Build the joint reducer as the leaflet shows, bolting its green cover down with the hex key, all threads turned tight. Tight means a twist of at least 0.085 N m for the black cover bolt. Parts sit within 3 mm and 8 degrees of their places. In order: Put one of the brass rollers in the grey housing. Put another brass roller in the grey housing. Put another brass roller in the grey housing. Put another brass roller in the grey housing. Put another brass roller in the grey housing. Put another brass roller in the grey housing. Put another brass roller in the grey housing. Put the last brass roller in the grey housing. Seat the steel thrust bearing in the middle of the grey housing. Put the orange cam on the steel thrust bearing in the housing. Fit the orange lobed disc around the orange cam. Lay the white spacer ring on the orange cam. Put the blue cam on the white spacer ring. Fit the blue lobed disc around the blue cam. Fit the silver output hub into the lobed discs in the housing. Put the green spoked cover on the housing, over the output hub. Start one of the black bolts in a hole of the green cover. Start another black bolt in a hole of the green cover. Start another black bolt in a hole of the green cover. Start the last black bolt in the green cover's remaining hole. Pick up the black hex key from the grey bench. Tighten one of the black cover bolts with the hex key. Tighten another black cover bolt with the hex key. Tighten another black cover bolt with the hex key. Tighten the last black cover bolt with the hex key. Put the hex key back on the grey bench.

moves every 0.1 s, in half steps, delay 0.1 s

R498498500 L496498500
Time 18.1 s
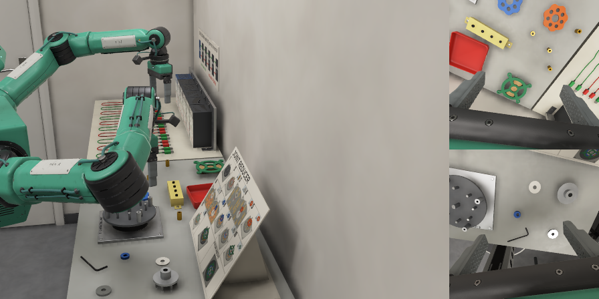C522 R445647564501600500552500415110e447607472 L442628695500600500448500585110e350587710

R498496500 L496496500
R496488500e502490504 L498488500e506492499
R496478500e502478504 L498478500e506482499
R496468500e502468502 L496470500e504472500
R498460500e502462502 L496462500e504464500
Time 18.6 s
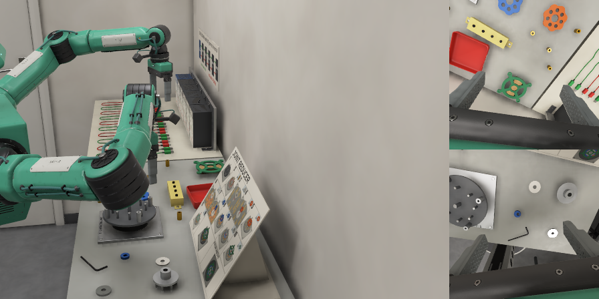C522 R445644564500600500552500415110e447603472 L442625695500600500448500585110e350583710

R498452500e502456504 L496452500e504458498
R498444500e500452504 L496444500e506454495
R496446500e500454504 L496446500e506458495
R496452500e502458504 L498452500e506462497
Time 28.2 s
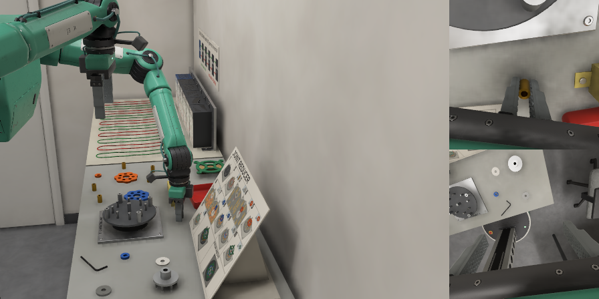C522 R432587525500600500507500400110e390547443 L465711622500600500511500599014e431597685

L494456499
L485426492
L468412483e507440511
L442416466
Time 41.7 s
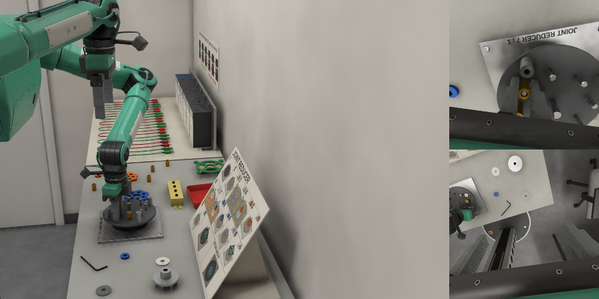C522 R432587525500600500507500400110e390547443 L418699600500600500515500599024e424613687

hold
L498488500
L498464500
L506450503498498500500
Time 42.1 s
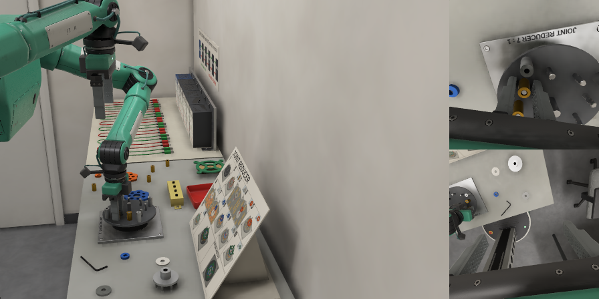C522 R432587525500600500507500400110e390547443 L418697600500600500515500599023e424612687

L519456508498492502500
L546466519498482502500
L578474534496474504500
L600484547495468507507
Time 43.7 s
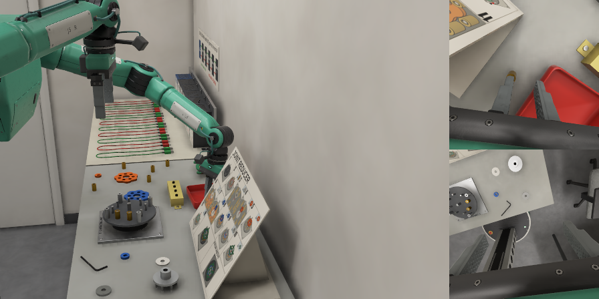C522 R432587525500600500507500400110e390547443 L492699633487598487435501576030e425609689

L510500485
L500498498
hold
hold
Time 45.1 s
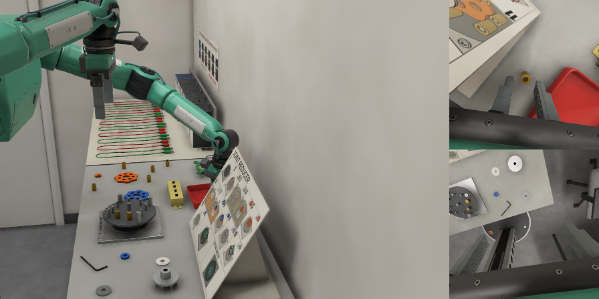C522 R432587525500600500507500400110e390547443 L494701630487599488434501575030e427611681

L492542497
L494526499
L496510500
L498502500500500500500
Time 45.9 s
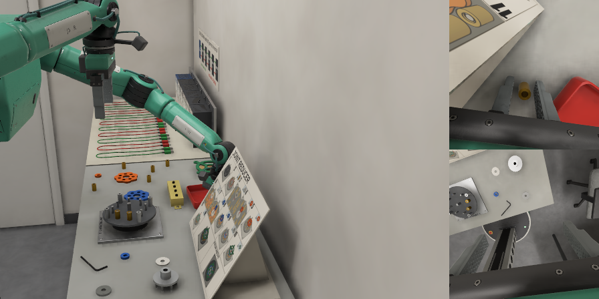C522 R432587525500600500507500400110e390547443 L493710629487598488434500575030e426616676

hold
hold
hold
hold
L493486507498494500500
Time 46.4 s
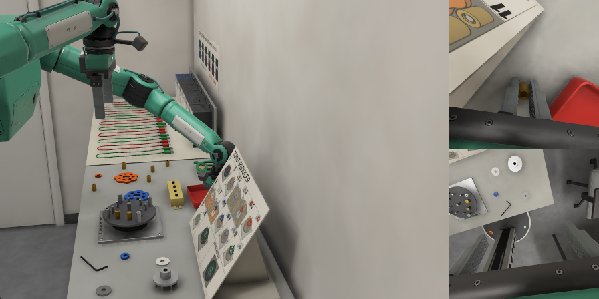C522 R432587525500600500507500400110e390547443 L493710629487598488434500575015e426616676

L485468512498486502500
L464450516496476502500
L433442515494466503500
L407446496496466500500e469470600
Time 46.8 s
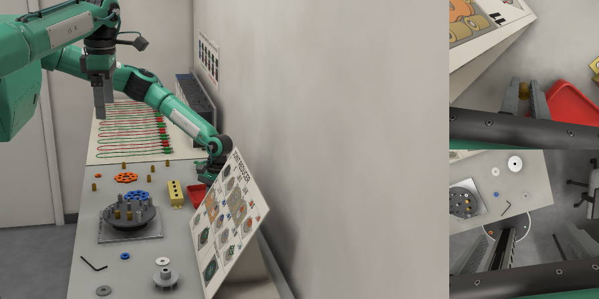C522 R432587525500600500507500400110e390547443 L486702632489598484423501563015e422612692

L392454470498470500500e476476571
L389462444500476502500e484484540
L392470432502480502500e494492517
L393474425502482502500
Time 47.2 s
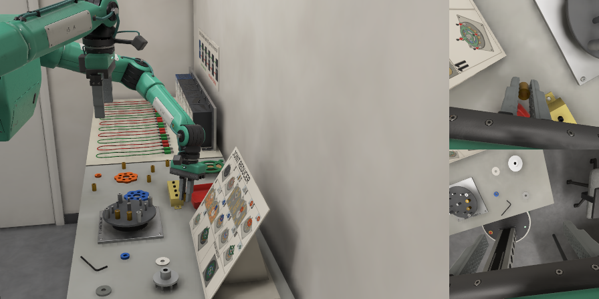C522 R431587525500600500507500400110e390547443 L466695623492598482413502549015e419608702

L395474425502482500500
L398474431502484500500
L405474440502484500500
L424482454500486502500
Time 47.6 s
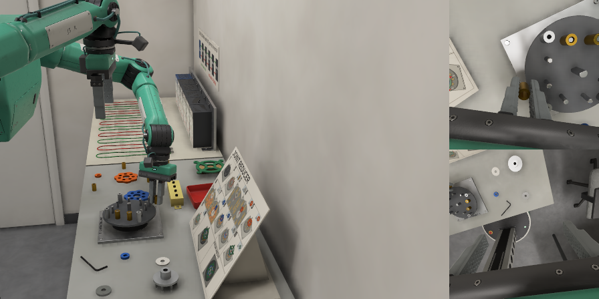C522 R432587525500600500507500400110e390547443 L445690608495598484407501538015e419608702

L448490470500492502500
L474494485
L492496497
L498498502
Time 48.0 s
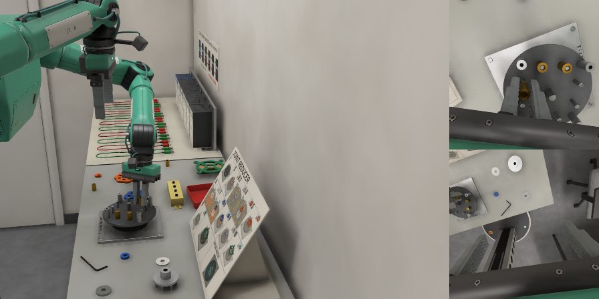C522 R432587525500600500507500400110e390547443 L436688602495599484405500533015e420610699

hold
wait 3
L496500504
hold
hold
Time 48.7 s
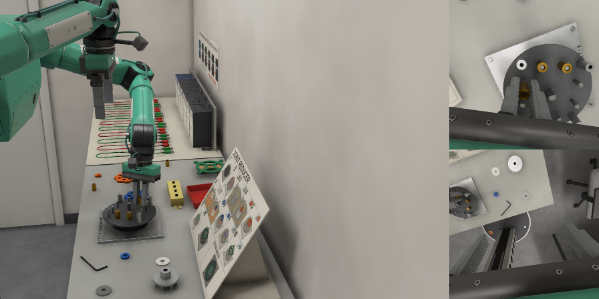C522 R432587525500600500507500400110e390547443 L436688602495599484405500533015e420610699

hold
L498504502
L498510502
L498514502
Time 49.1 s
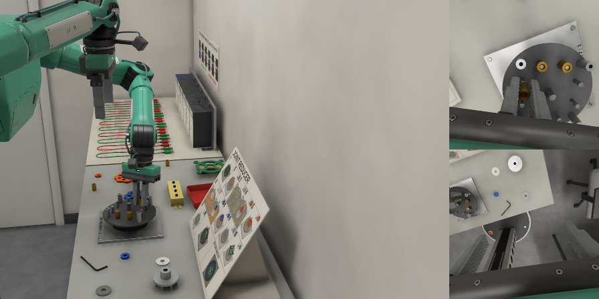C522 R432587525500600500507500400110e390547443 L436689603494598484405500533015e419611699

L498512502
L498510502
L496508502
L496508500
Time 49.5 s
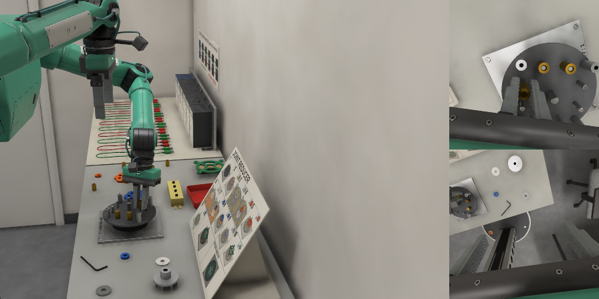C522 R432587525500600500507500400110e390547443 L436691603495599484405500533015e419612699

L498508500
hold
hold
hold
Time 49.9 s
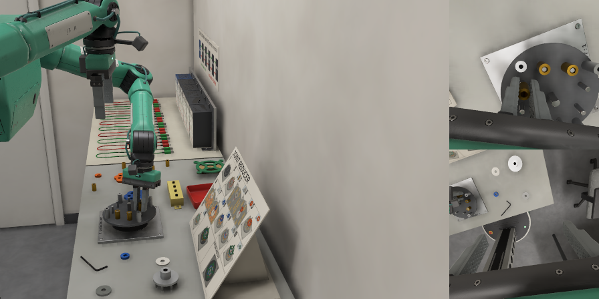C522 R432587525500600500507500400110e390547443 L436693603495599484405500533015e419613698

L498506502
L498516502
L498522502
L498520502
L498514502
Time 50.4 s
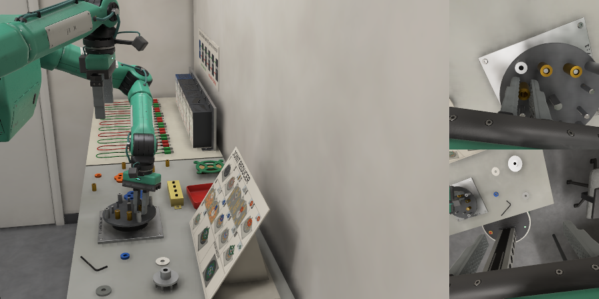C522 R432587525500600500507500400110e390547443 L436697603494598483405500533015e418615698

L498508502
L498504502
hold
hold
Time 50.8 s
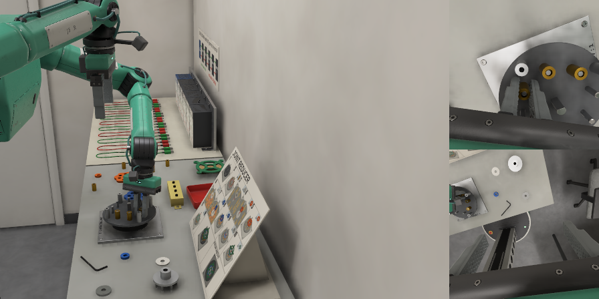C522 R432587525500600500507500400110e390547443 L436698603495598484406500533015e418615698

hold
L496502502500498500510
L496502502500498500508
L498502502500500500500
hold
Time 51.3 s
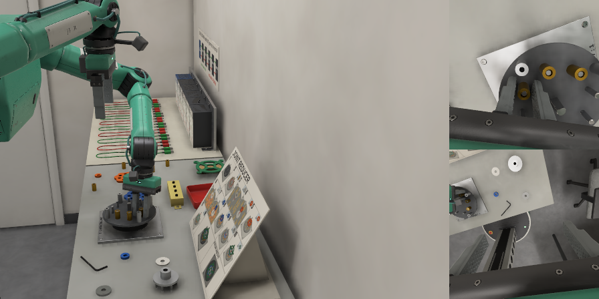C522 R432587525500600500507500400110e390547443 L436698603495599484405501532023e418615698

L496490500
L496468502
L498448502
L498440502
L489450513
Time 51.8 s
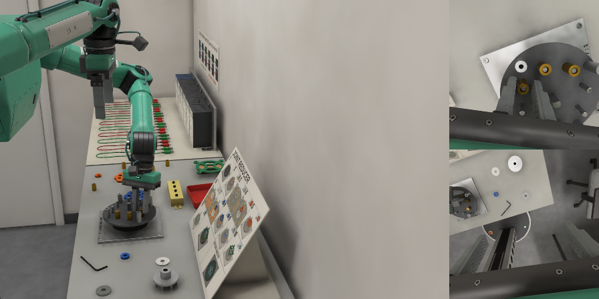C522 R432587525500600500507500400110e390547443 L436693603495599484405500532023e418613699

L473470531e492476533
L456488557502500500500
L439498581504500500500
L424502595506500497507
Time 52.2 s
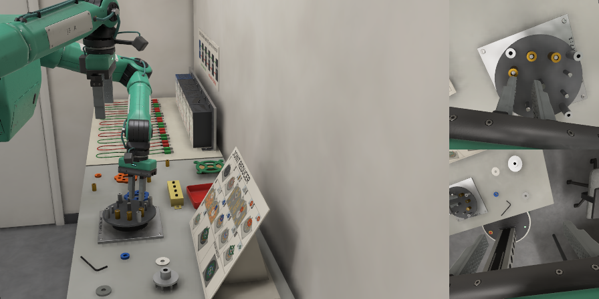C522 R432587525500600500507500400110e390547443 L429686611495599485405501532023e414607710

L419504602508500497500
L419508604508500499500
L419510604508500499500
L419512604510500497500e422478573
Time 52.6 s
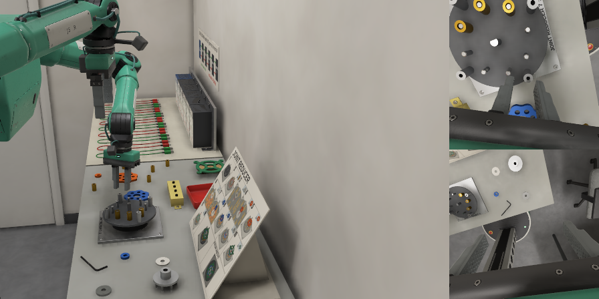C522 R431587525500600500507500400110e390547443 L415687630497599489405501532030e403605723

L419514602510500497500e419474567
L421518601510500499500
L421522601508500499500
L422528597508500497500
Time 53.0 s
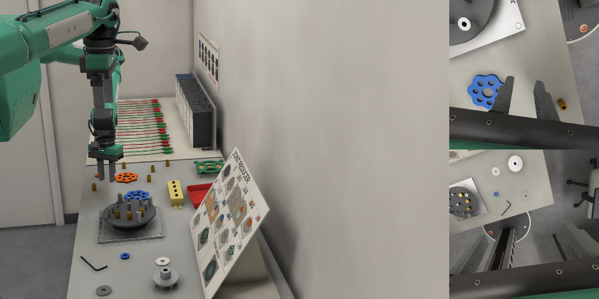C522 R432587525500600500507500400110e390547443 L398690651499600495405500532030e384600739

L428532591
L442534573504500500500
L461530549
L479522525
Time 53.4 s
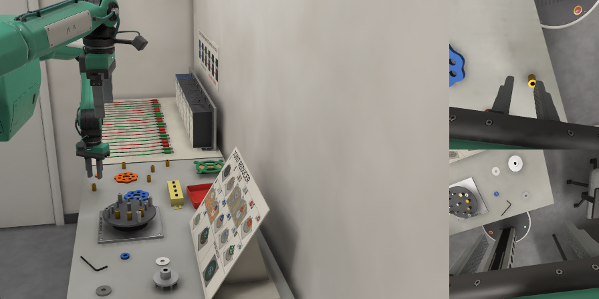C522 R431587525501600500507500400110e391547443 L383697670500600499405501532030e363595748

L491510509502500500500
hold
hold
hold
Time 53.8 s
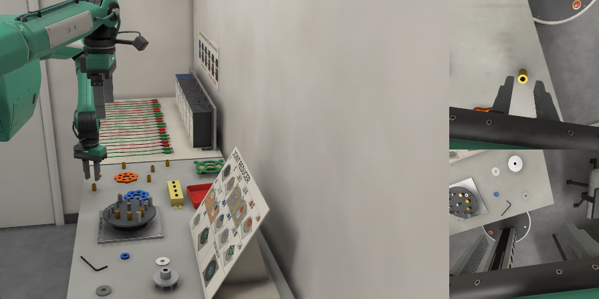C522 R432587525500600500507500400110e391547443 L380700674500600500405500532030e361595749

hold
hold
L500500498
hold
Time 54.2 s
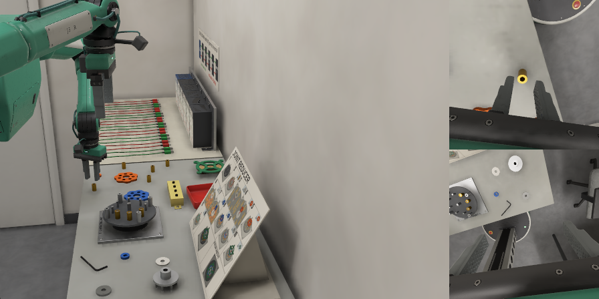C522 R432587525500600500507500400110e391547443 L380700674500600500405500532030e361595749

hold
hold
L500514502
L502528504e517510492
L502536504
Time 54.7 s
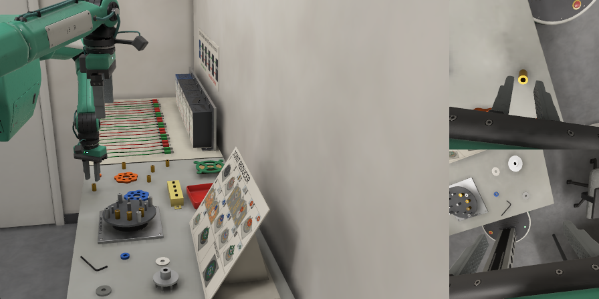C522 R432587525500600500507500400110e391547443 L381701674500600500405500532030e361596749

L502538500
L498536500
L498530500
L498516500
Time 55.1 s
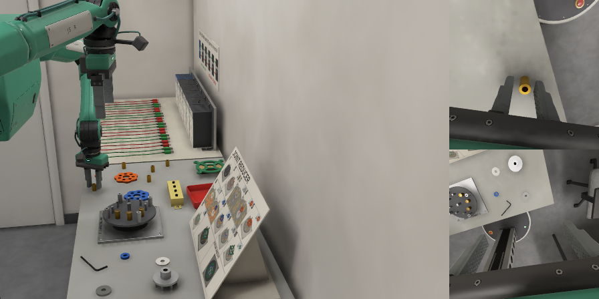C522 R432587525500600500507500400110e391547443 L381709674500600500405500532030e365599747

L498506500
hold
hold
L498502498500500500470
hold
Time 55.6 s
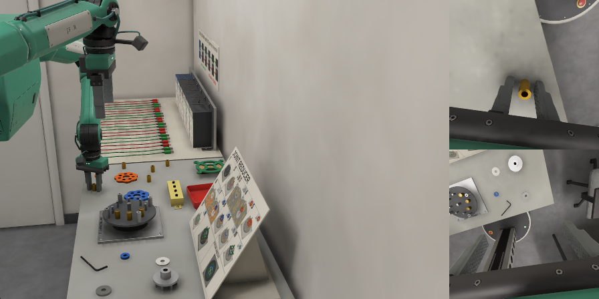C522 R432587525500600500507500400110e391547443 L381711674500600500405500532030e365601746

hold
hold
hold
hold
L500476496
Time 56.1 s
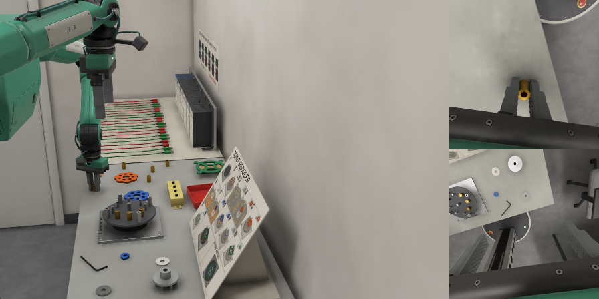C522 R432587525500600500507500400110e391547443 L381711674501600500405500532015e366601746

L503450488
L519432458
L534428426e560508479
L547436400500498500500e596526455
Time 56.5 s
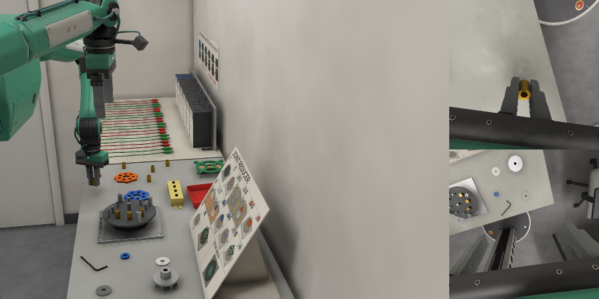C522 R431586526501600500507500400110e391547443 L384701668500600500405500532015e370600745

L552450388e612540435
L555462381500498500500e618546418
L555472381500496500500e614544407
L555478377e609540395
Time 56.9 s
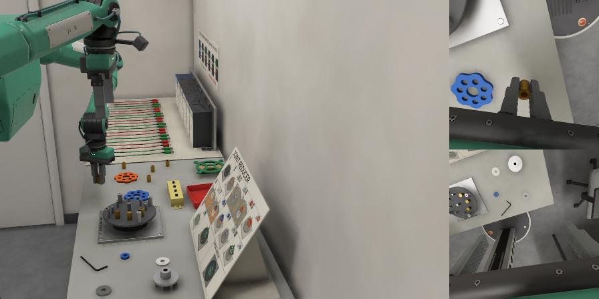C522 R432587525500600500507500400110e391547443 L394692647500600500405500531015e388606734

L553482377
L551488384500498498500
L548494392
L537498415
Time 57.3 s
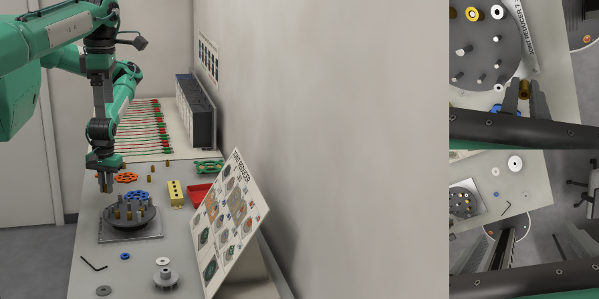C522 R432587525500600500507500400110e391547443 L406688622500600501404500529015e409614712

L524500445
L511502475
hold
hold
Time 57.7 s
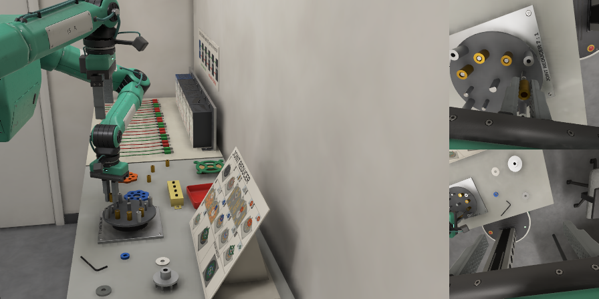C522 R432587525500600500507500400110e391547443 L412688608501600501404500529015e416617699

hold
hold
hold
hold
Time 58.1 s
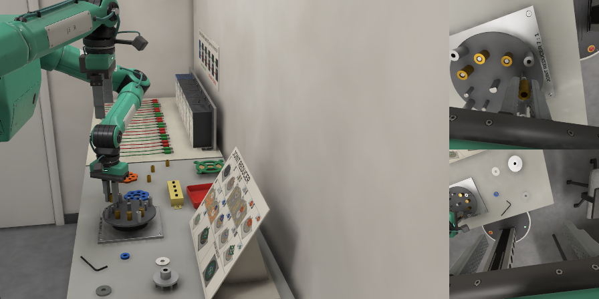C522 R432587525500600500507500400110e390547443 L412688608501600500404501529015e416617699

L498500504
hold
hold
hold
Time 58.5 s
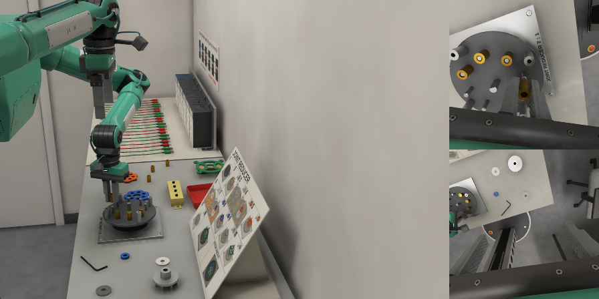C522 R432587525500600500507500400110e390547443 L413689608501600500404501529015e416617699

L498504500
L498510500
L498512502
L498512502
L498510502
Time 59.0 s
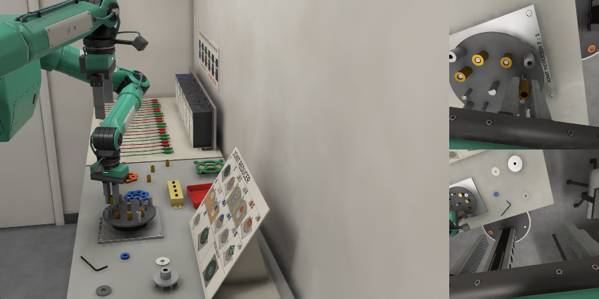C522 R432587525500600500507500400110e390547443 L413690608501600500404501529015e415618699

L498508502
L498508502
L496508502
hold
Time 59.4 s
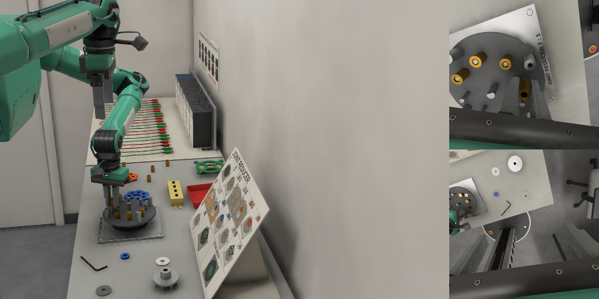C522 R432587525500600500507500400110e390547443 L413693608501600500404501529015e415619699

hold
hold
L498508500
L498518500
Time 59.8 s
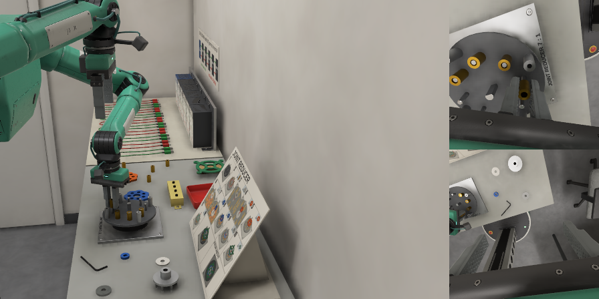C522 R432587525500600500507500400110e390547443 L413693608501600500404501529015e415620699

L496522502
L498520502
L498514502
L498508500
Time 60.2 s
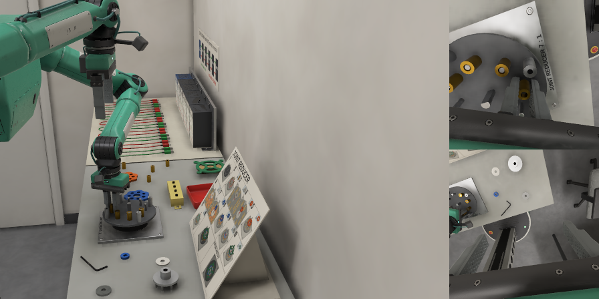C522 R432587525500600500507500400110e390547443 L413698608501600501404501529015e414622698

hold
hold
L498500500498500500510
L498500500498500500508
hold
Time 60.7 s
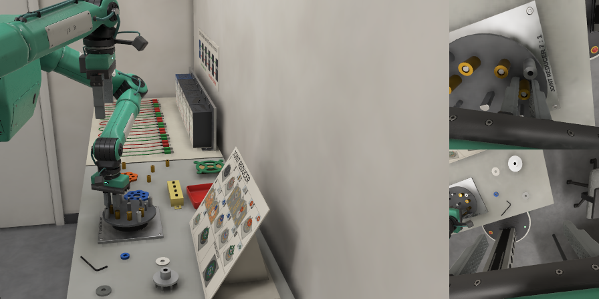C522 R432587525500600500507500400110e390547443 L413699608501600500404501529016e413622698

hold
L498498502
L498478502
L498456504
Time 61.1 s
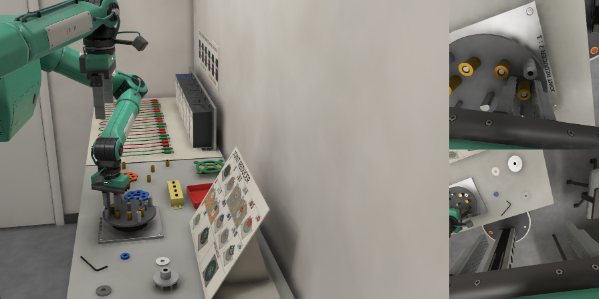C522 R432587525500600500507500400110e390547443 L412698608501600500404501529023e413622698

L502450516
L504460538e500464534
L510472571
L517480603500500500507
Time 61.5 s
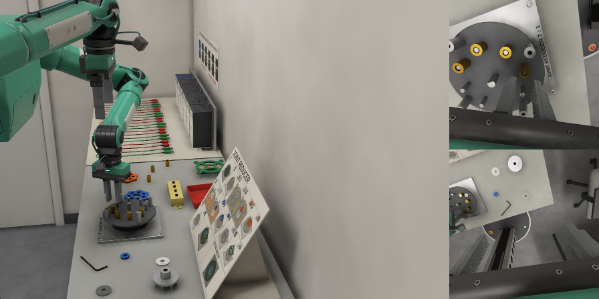C522 R432587525500600500507500400110e390547443 L413689613501600500404501529023e414617703

L522488624
L523494632
L523498634
L523498630
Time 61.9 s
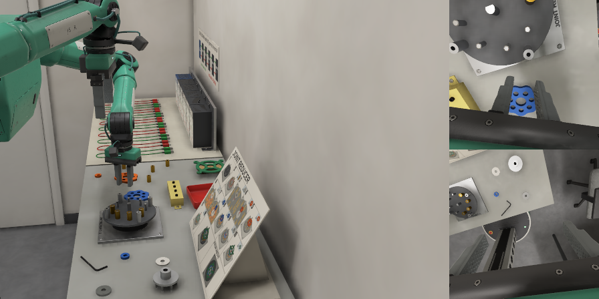C522 R432587525500600500507500400110e390547443 L418687640501600499404501529030e402606724

L523502630e423448569
L525506630
L525512632
L523518630
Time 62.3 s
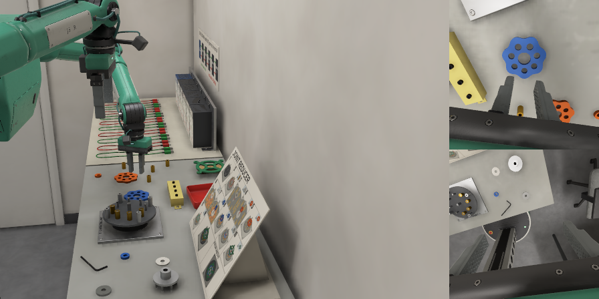C522 R432587525500600500507500400110e390547443 L424688668501600499404501529030e384595740

L521530618
L518540605
L512544569
L506540534e509506495
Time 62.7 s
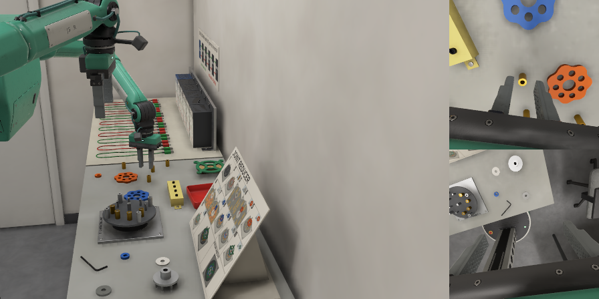C522 R432587525500600500507500400110e390547443 L428697693500600499404501529030e371591747

L501524510502500500500e513504494
hold
hold
hold
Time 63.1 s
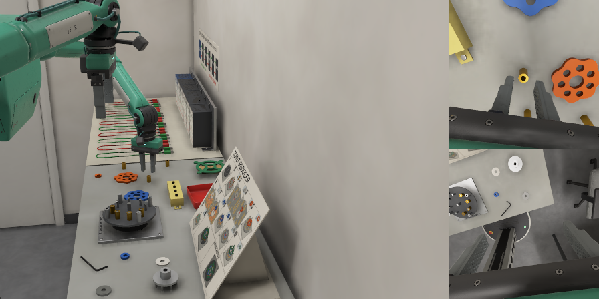C522 R432587525500600500507500400110e391547443 L429700694500600500404500529030e372592746

hold
hold
hold
L500498496
hold
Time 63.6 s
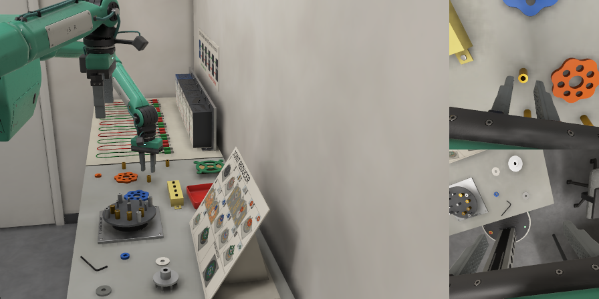C522 R432587525500600500507500400110e391547443 L429700694500600500404500529030e372592746

hold
hold
L498522502
L500546502
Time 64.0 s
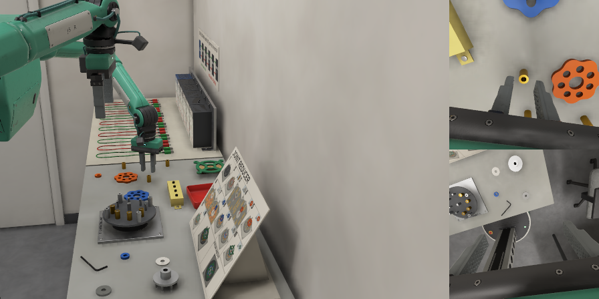C522 R432587525500600500507500400110e391547443 L429701694501600500404500529030e373593746

L500554502
L500546500
L498526500500500500500
L498510498
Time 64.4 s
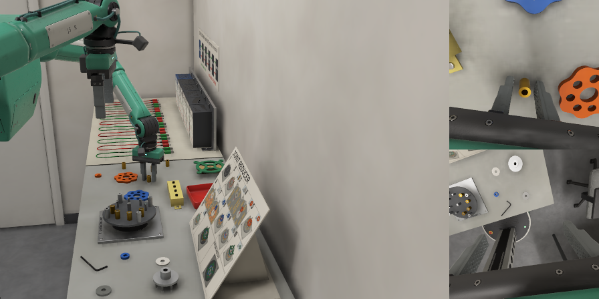C522 R432587525500600500507500400110e391547443 L429711694500600500404500529030e376597744

hold
hold
hold
L498500500500500500470
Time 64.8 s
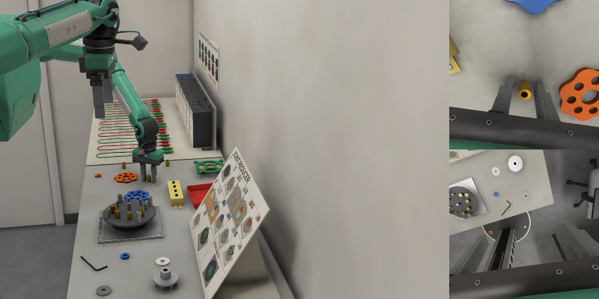C522 R432587525500600500507500400110e391547443 L429711694500600500404500529030e376597743

hold
hold
hold
hold
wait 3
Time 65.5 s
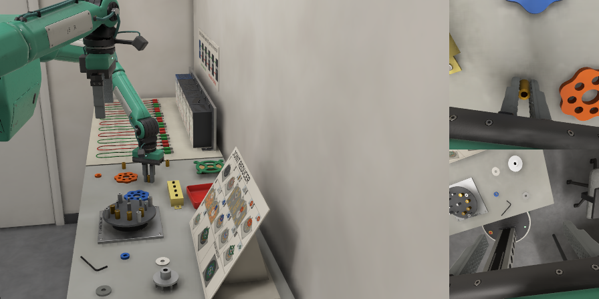C522 R432587525500600500507500400110e391547443 L429711694501600500404500529014e376597743

L498478496
L499452488
L504428461
L506420431
